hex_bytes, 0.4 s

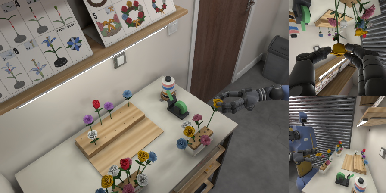R 315 897 809, -98 19 -2, -2 -24 -97, 39, tips 0 -31 176, 15 31 178, -15 31 178. Base. Camera 1156, -4 72 70, 100 6 0

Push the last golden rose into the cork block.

83C7DC8167A07BA8BBD71800800800800800800800800800800800800
